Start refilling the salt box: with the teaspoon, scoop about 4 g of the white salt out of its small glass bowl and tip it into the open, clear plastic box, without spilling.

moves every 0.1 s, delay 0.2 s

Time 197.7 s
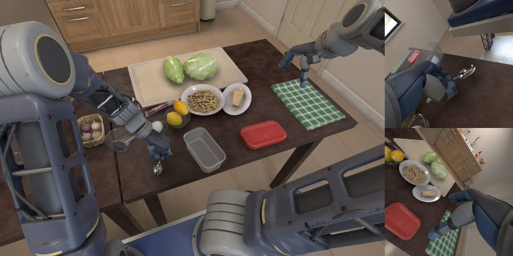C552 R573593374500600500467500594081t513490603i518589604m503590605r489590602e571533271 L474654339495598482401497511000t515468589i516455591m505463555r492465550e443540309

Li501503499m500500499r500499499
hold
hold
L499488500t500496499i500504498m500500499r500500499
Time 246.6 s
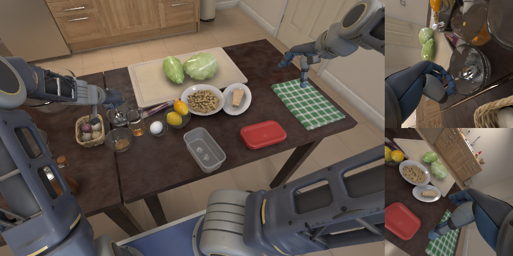C552 R573593374500600500467500594081t513490603i518589604m503590605r489590602e571533271 L424649395474590534419498441000t515468590i517455591m506462552r492464547e420548308

L502503495490497494500
L501504496489497493500
L500502496490497494500
L499500497491497495500
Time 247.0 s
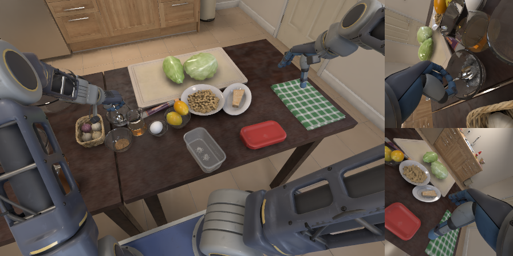C552 R573593374500600500467500594081t513490603i518589604m503590605r489590602e571533271 L424650393480596520421496438000t515468590i517455591m506462552r492464547e427549312

L499499498491496494500
L499499499490496493500
L498499499489496492500
L498499499487495491500
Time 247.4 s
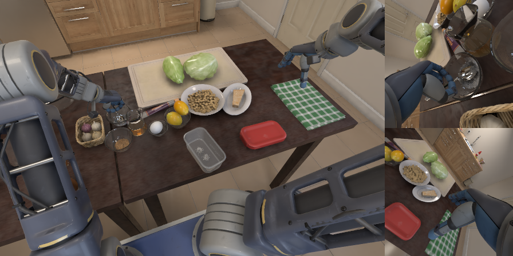C552 R573593374500600500467500594081t513490603i518589604m503590605r489590602e571533271 L424651392488599505424494435000t515468590i517455591m506462552r492464547e430551316

L499498499488495491500
L499498498490496492500
L499496498491497493500
L500493499492497493500
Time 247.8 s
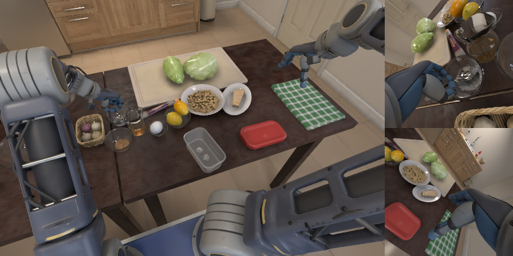C552 R573593374500600500467500594081t513490603i518589604m503590605r489590602e571533271 L424651391501599487428492431000t515468590i517455591m506462552r492464547e431556321

L498491500491497492500
L496490502491496492500
L495488504490496491500
L495486505490496490500
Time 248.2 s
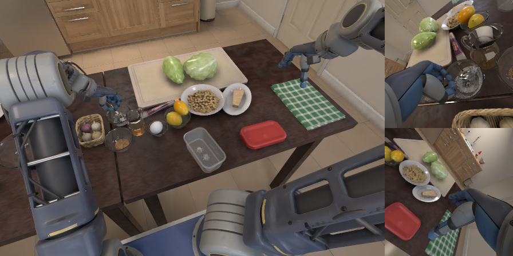C552 R573593374500600500467500594081t513490603i518589604m503590605r489590602e571533271 L424647391513596474431490429000t515468590i517455591m506462552r492464547e429561323

L494486504491496491500
L495485502492496492500
L497487501494497494500
L498490500496498496500
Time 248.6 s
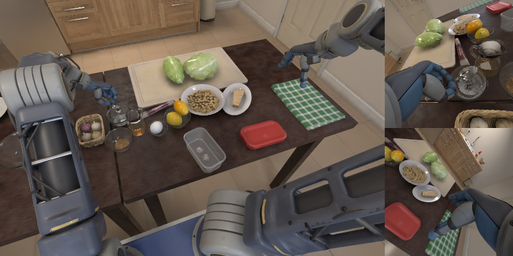C552 R573593374500600500467500594081t513490603i518589604m503590605r489590602e571533271 L422641392527589463434489426000t515468590i517455591m506462552r492464547e425568326

L499494499
L500497499
hold
hold
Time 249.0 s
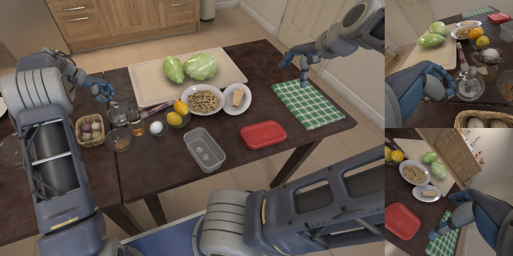C552 R573593374500600500467500594081t513490603i518589604m503590605r489590602e571533271 L422639393531586460435489425000t515468590i517455591m506462552r492464547e424570326

hold
hold
hold
L501497498498501499500
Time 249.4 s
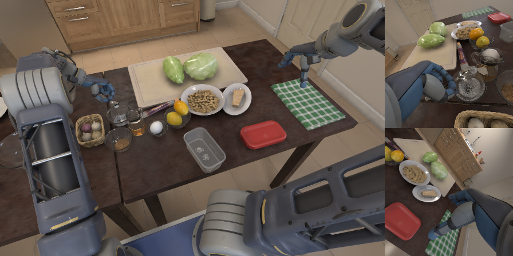C552 R573593374500600500467500594081t513490603i518589604m503590605r489590602e571533271 L422639393531586460434489425000t515468590i517455591m506462552r492464547e424570326

L503494497495501499500
L506491496493502500500
L511488494492503500500
L519484490492506500500e508495501
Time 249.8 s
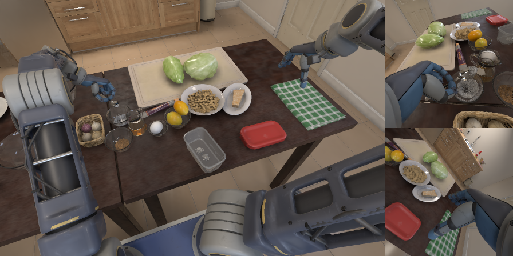C552 R573593374500600500467500594081t513490603i518589604m503590605r489590602e571533271 L423637392531583454433484427000t515468590i517455591m506462552r492464547e425571327

L527482485492509500500
L534484481494510500500
L538488478496508500500
L539492477498505500500
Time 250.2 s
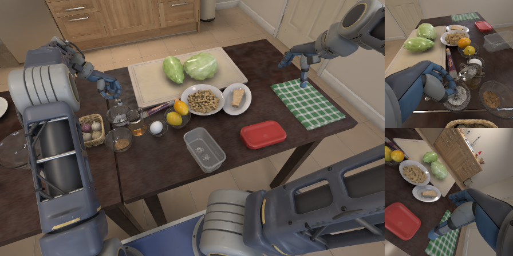C552 R573593374500600500467500594081t513490603i518589604m503590605r489590602e571533271 L433630386524578442425477438000t515468590i517455591m506462552r492464547e431566327

L539497476
L539499475501500501500
L539499475
L539499475
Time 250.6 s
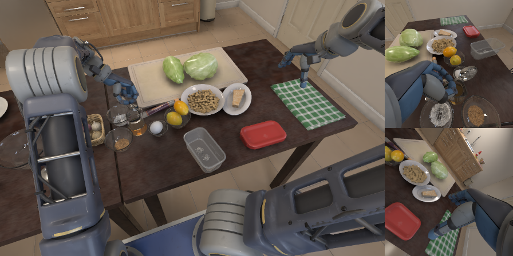C552 R573593374500600500467500594081t513490603i518589604m503590605r489590602e571533271 L450628375521577440423476441000t515468590i517455591m506462552r492464547e441552321

L539499475501500500500e516479482
L540499476501501501500e515480482
L540501477501501501500
L541504479502503501500
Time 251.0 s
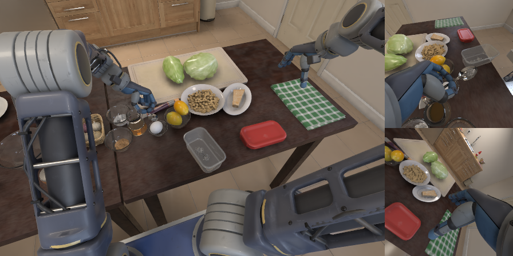C552 R573593374500600500467500594081t513490603i518589604m503590605r489590602e571533271 L467628365520578441423475441000t515468590i517455591m506462552r492464547e449542313

L542506481503506502500
L543508484504508503500
L543510486505508503500
L543512486505508503500
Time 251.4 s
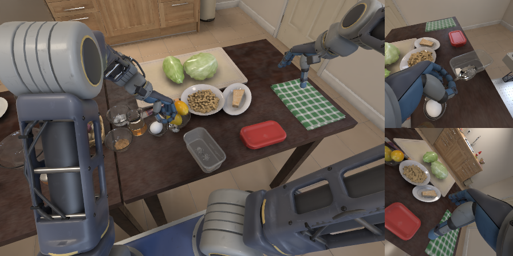C552 R573593374500600500467500594081t513490603i518589604m503590605r489590602e571533271 L485632357514581443419475446000t515468590i517455591m506462552r492464547e457538309

L543511486505509503500
L541510486506509503500
L537510487508508504500
L527506489512506506500
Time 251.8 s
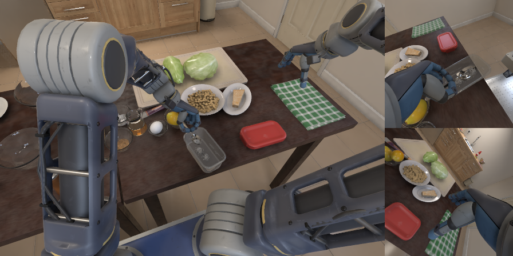C552 R573593374500600500467500594081t513490603i518589604m503590605r489590602e571533271 L503637352503586448414475455000t515468590i517455591m506462552r492464547e466538307

L516503491515504507500
L508501494517502507500
L504501495517502507500t501495497i500504498
L502500495517502507500
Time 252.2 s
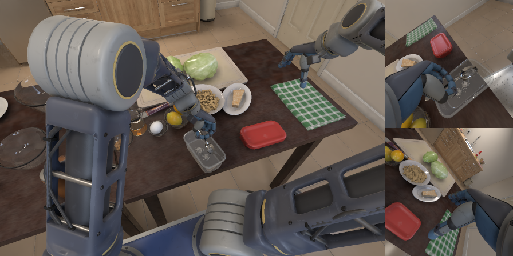C552 R573593374500600500467500594081t513490603i518589604m503590605r489590602e571533271 L511640349491594467414476456000t515468590i517455591m506462552r492464547e472534300

L502500495517502507500
L502500495518503507500
L502501495518503507500
L503501495517503507500
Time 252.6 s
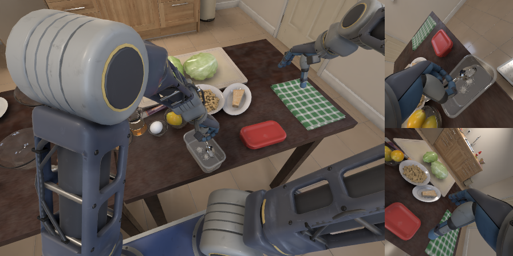C552 R573593374500600500467500594081t513490603i518589604m503590605r489590602e571533271 L511640348480598492414479453000t515468590i516455591m506462552r492464547e474529292

L503501495517503506500
L502499496516503506500
L500499498515502505500
L501499499514502505500e502499496
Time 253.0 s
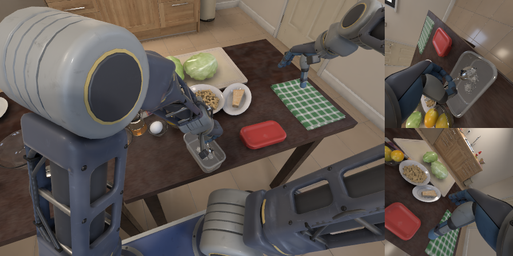C552 R573593374500600500467500594081t513490603i518589604m503590605r489590602e571533271 L512641347471594518414483452000t515468590i516455591m506462552r492464547e474527288

L500498500514502505500
L501498499515502504500e507500497
L500498500514502504500
L500498500513502504500
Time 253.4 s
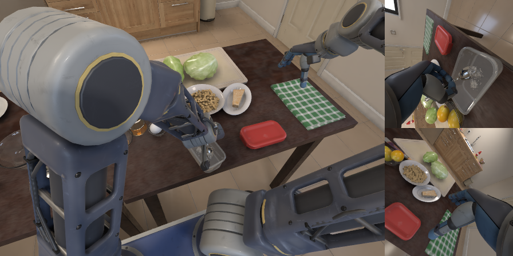C552 R573593374500600500467500594081t513490603i518589604m503590605r489590602e571533271 L512640348466586538414487451000t515468590i516455591m506462552r492464547e476527286

L500498500512502504500
L500499500510501503500
L500499500508501503500
L499499499505501502500
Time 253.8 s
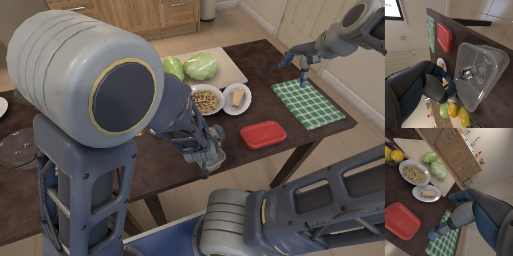C552 R573593374500600500467500594081t513490603i518589604m503590605r489590602e571533271 L512639349463576553413491452000t515468590i516455591m506462552r492464547e479528287

hold
hold
hold
hold
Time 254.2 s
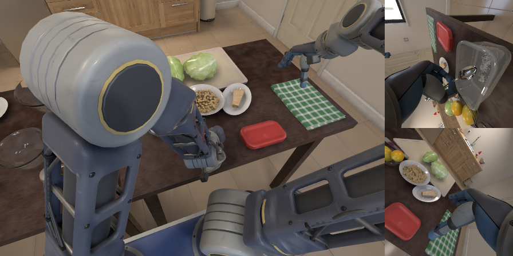C552 R573593374500600500467500594081t513490603i518589604m503590605r489590602e571533271 L512639349462573557413492452000t515468590i516455591m506462552r492464547e479529287

hold
hold
hold
L499494500497499498500
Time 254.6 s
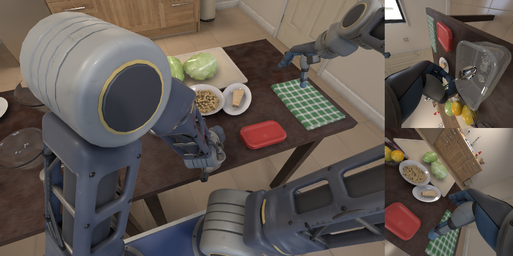C552 R573593374500600500467500594081t513490603i518589604m503590605r489590602e571533271 L512639349462573557413492452000t515468590i516455591m506462552r492464547e479529287

L498488501493498496500
L495481503489497494500
L493477504486497493500
L488476507484497492500
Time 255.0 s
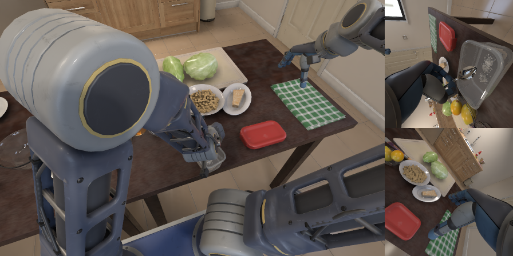C552 R573593374500600500467500594081t513490603i518589604m503590605r489590602e571533271 L511635350465580548413492451000t515468590i516455591m506462552r492464547e475526283

L482477510484497491500
L474479514484497491500
L468482517483497491500
L463483519483497491500
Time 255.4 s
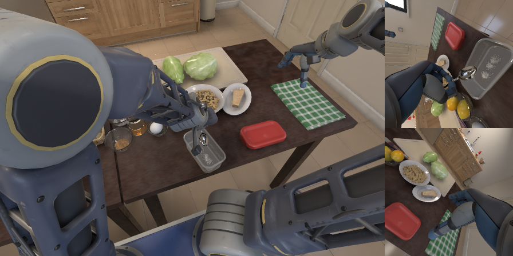C552 R573593374500600500467500594081t513490603i518589604m503590605r489590602e571533271 L504626354474593526415491449000t515468590i516455591m506462552r492464547e466523279

L460485520484497492500
L457487522488498494500
L454489524492498496500
L452493523499499499500
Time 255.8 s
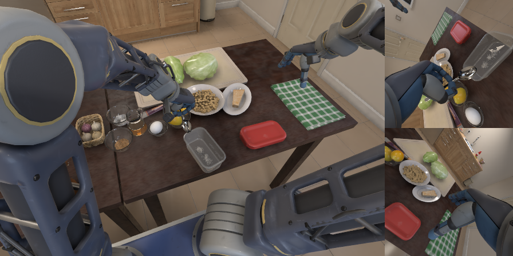C552 R573593374500600500467500594081t513490603i518589604m503590605r489590602e571533271 L487620363484599504416489448000t515468590i516455591m506462552r492464547e460524284

L452496522505500502500
L453498522509500504500
L453498523510500505500
L453499522510501506500
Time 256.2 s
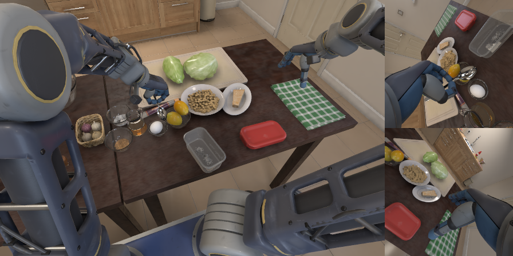C552 R573593374500600500467500594081t513490603i518589604m503590605r489590602e571533271 L467618373483598508416490446000t515468590i516455591m506462552r492464547e454526289

L453499522510501506500
L453501523511501505500
L453506522510501505500
L456514521510500505500
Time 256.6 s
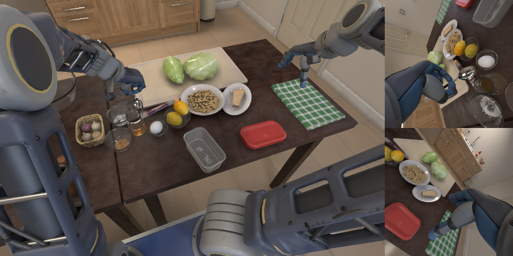C552 R573593374500600500467500594081t513490603i518589604m503590605r489590602e571533271 L446618384476594523416491446000t515468590i516455591m506462552r492464547e447529294

L459521519510500505500
L462525517509501504500
L468525515507501504500
L476519511505500503500
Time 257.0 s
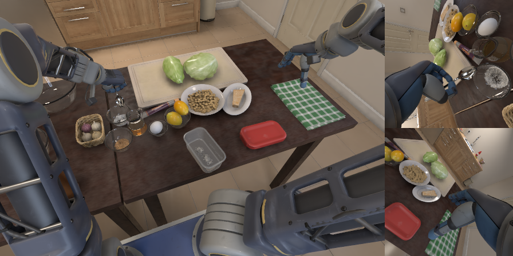C552 R573593374500600500467500594081t513490603i518589604m503590605r489590602e571533271 L428627393470588536416493446000t515468590i516455591m506462552r492464547e436536301

L485512507504500502500
L492505503
L498501500
hold
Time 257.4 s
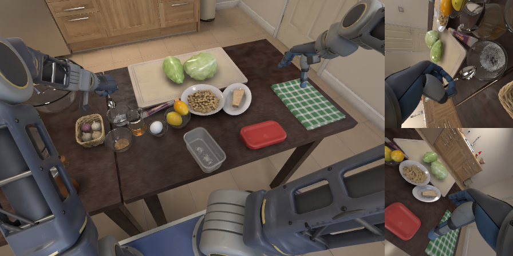C552 R573593374500600500467500594081t513490603i518589604m503590605r489590602e571533271 L421633397467585540416494446000t515468590i516455591m506462552r492464547e429540304

hold
L499505497501501501500
L499512496502502502500e485506499
L500518496504503503500
L501519497505503503500
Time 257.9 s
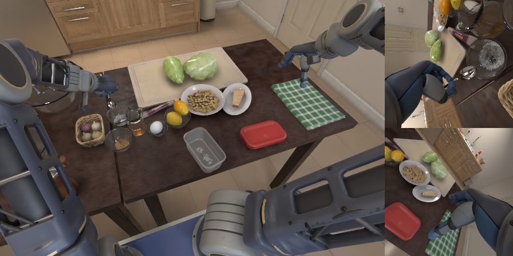C552 R573593374500600500467500594081t513490603i518589604m503590605r489590602e571533271 L420635397467585542416493446000t515468590i516455591m506462552r492464547e426542304

L503518497505502502500
L505515498505501502500e469517495
L505511498
L504508498500501500500
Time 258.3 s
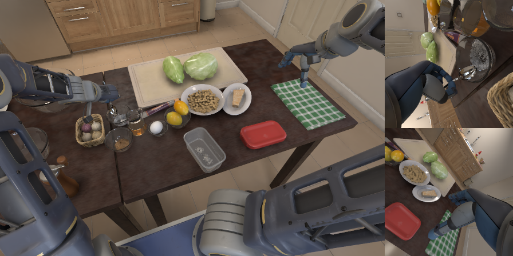C552 R573593374500600500467500594081t513490603i518589604m503590605r489590602e571533271 L421643396465580548414494449000t515468590i516455591m506462552r492464547e413548302

L501505500497500499500
L499505500494498497500
L498503499492497496500
L498502498491497496500
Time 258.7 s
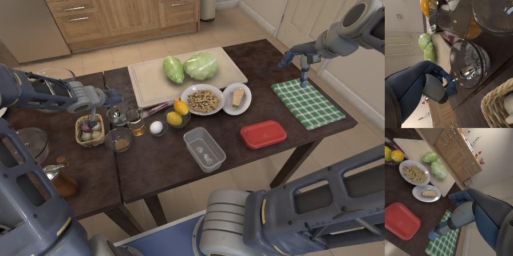C552 R573593374500600500467500594081t513490603i518589604m503590605r489590602e571533271 L422646396466581547414493449000t515468590i516455591m506462552r492464547e414549305

L499501497492497497500
L500501495494498497500
L500502493495498497500
L500503493493497497500
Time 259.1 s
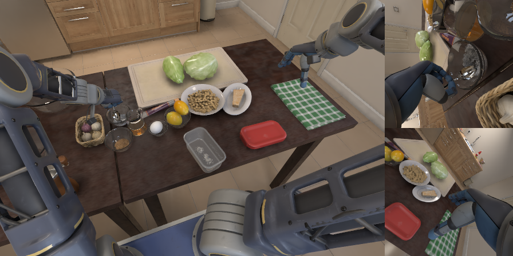C552 R573593374500600500467500594081t513490603i518589604m503590605r489590602e571533271 L422648395469588535416492446000t515468590i516455591m506462552r492464547e424547309

L502502495491497496500
L503502497490497494500
L502501498490497494500
L501500498491497495500
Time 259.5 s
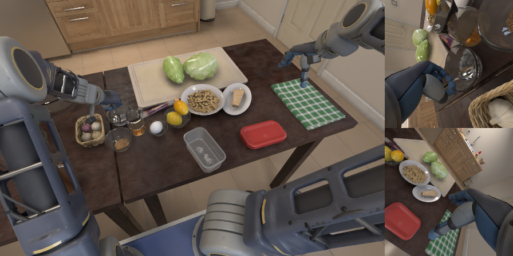C552 R573593374500600500467500594081t513490603i518589604m503590605r489590602e571533271 L422649393473593524418490444000t515468590i516455591m506462552r492464547e430548313

L500499498492497496500
L499499498492497495500
L498499499490496493500
L498499499488495492500
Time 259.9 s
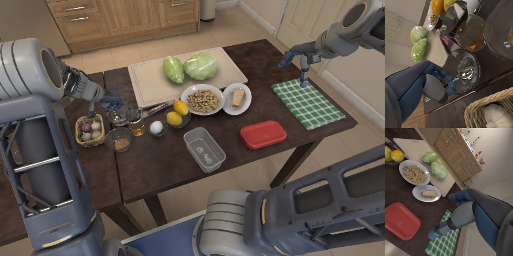C552 R573593374500600500467500594081t513490603i518589604m503590605r489590602e571533271 L423650392479597510420489442000t515468590i516455591m506462552r492464547e434550317

L500497501493498496500
L504494506505502503500
L506493511512504508500
L509495514512504508500
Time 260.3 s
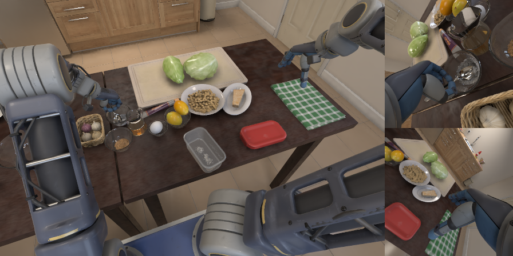C552 R573593374500600500467500594081t513490603i518589604m503590605r489590602e571533271 L423650392486599498421488440000t515468590i516455591m506462552r492464547e435552319

L509497512512504507500
L507499507515505508500
L505499501516505508500e478491484
L506499496516505508500
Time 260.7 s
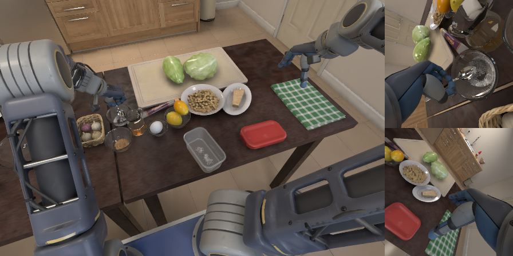C552 R573593374500600500467500594081t513490603i518589604m503590605r489590602e571533271 L426648398475595518419490443000t515468590i516455591m506462552r492464547e434549316

L504499492513504507500
L501500489
L499500490499501500500
L499500492496500497500
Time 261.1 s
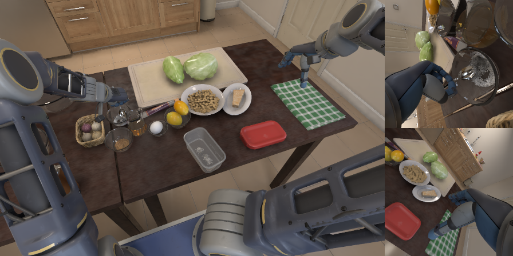C552 R573593374500600500467500594081t513490603i518589604m503590605r489590602e571533271 L427648397467586538416492446000t515468590i516455591m506462552r492464547e422548308

L498502493492498495500
L495504494488496493500
L496503496486495493500
L497502497488496495500
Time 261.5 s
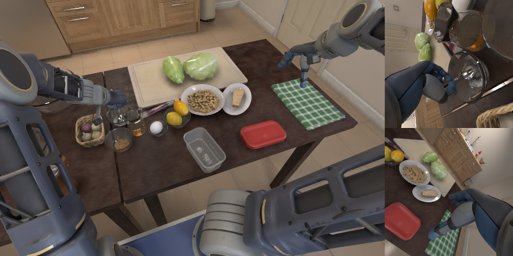C552 R573593374500600500467500594081t513490603i518589604m503590605r489590602e571533271 L427649394471591530417492445000t515468590i516455591m506462552r492464547e429547311

L498500498490497495500
L498499499491496494500
L498499500489496494500
L499499500487495492500
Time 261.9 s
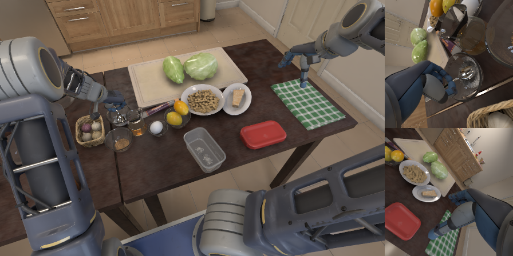C552 R573593374500600500467500594081t513490603i518589604m503590605r489590602e571533271 L425650392478597512419489442000t515468590i516455591m506462552r492464547e434550316

L499499499488496492500
L498499499
hold
hold
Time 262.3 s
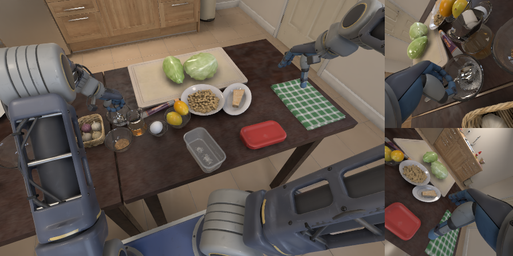C552 R573593374500600500467500594081t513490603i518589604m503590605r489590602e571533271 L425651392488599494421487439000t515468590i516455591m506462552r492464547e435554321

hold
L497495503506502503500
L493492506511504507500
L491493507513504508500
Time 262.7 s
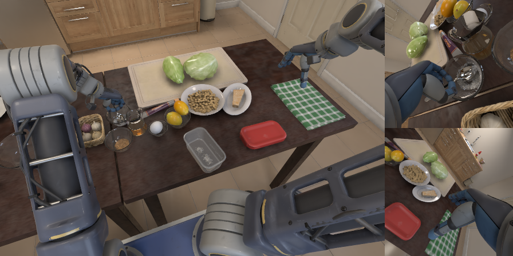C552 R573593374500600500467500594081t513490603i518589604m503590605r489590602e571533271 L425651392488599495421487440000t515468590i516455591m506462552r492464547e435553320

L491496506513504508500
L494497504514505509500
L499498502515505509500e482492485
L503500498516505508500
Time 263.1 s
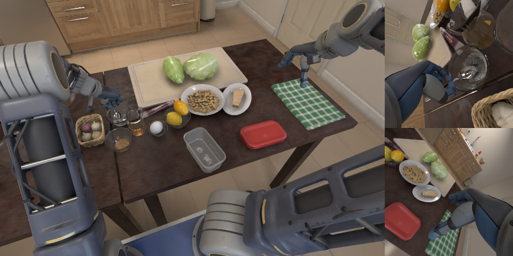C552 R573593374500600500467500594081t513490603i518589604m503590605r489590602e571533271 L421648396476596515419489443000t515468590i516455591m506462552r492464547e432550316

L504500495514505507500
L504500493506502503500
L503501493498500499500
L503502494493498496500t500494497
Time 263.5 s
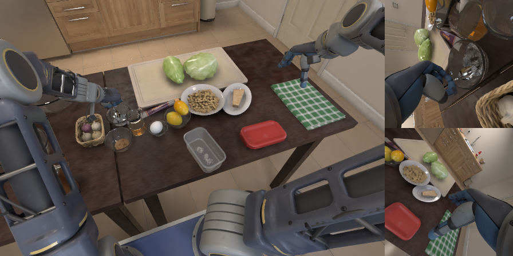C552 R573593374500600500467500594081t513490603i518589604m503590605r489590602e571533271 L422648396468588536416492446000t515468590i516455591m506462552r492464547e423547309

L502502495490497495500
L501502496489496495500
L502502496490496495500
L501501497491497495500
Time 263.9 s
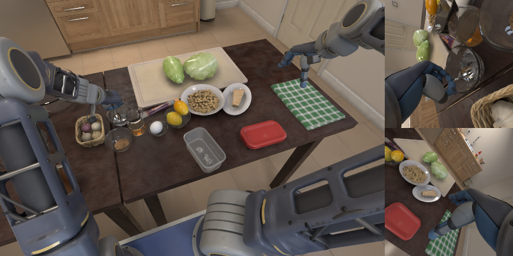C552 R573593374500600500467500594081t513490603i518589604m503590605r489590602e571533271 L423649393472593525417490444000t515468590i516455592m506462552r492464547e430548313

L500500498491497495500
L499500498491497494500
L499499498491497494500
L498499498490496493500
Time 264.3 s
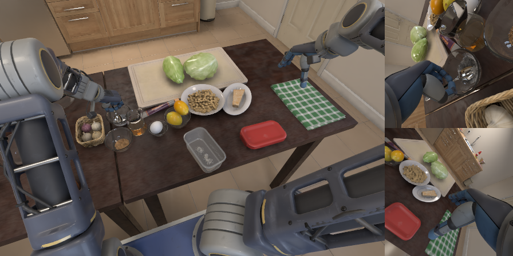C552 R573593374500600500467500594081t513490603i518589604m503590605r489590602e571533271 L423650392479597510420488442000t515468591i516455592m506462552r492464547e434550317

L498498499490496494500
L499495503499500499500
L499493508508503505500
L499493510513504508500
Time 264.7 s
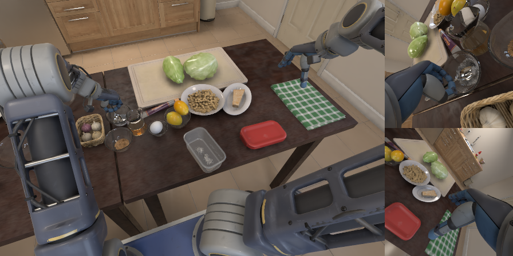C552 R573593374500600500467500594081t513490603i518589604m503590605r489590602e571533271 L423650391487599496421487440000t515468591i516455592m506462552r492464547e434553320

L501496510513505508500
L502497507514505508500
L503498503516505509500
L504499498517505509500e473491481
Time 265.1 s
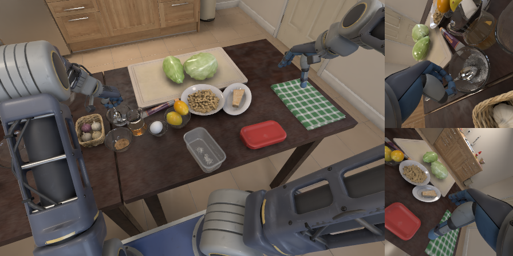C552 R573593374500600500467500594081t513490603i518589604m503590605r489590602e571533271 L422648396477596515419489443000t515468591i516455592m506462552r492464547e433550316

L505500493515505508500e464495478
L503500491507503504500e479498487
L501501493499500499500
L501502495493498496500
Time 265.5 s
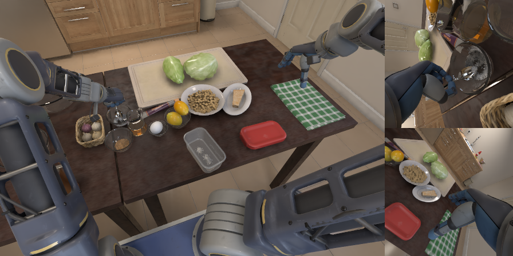C552 R573593374500600500467500594081t513490603i518589604m503590605r489590602e571534271 L424648396468587537416492446000t515468591i516455592m506462552r492464547e423547309

R500499499 L500503495490497495500
L500503495488496494500
L499504495487496493500
L499502497488496493500
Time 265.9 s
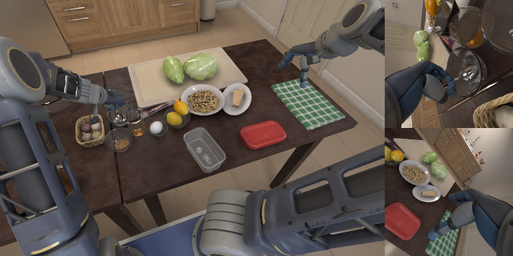C552 R573593374500600500467500594081t513490603i518589604m503590605r489590602e571533271 L424650394472592526417491444000t515468591i516455592m506462552r492464547e430548313

L499501498490496495500
R500499499 L499499498492497495500
L499498498492497495500
L498498498490497493500
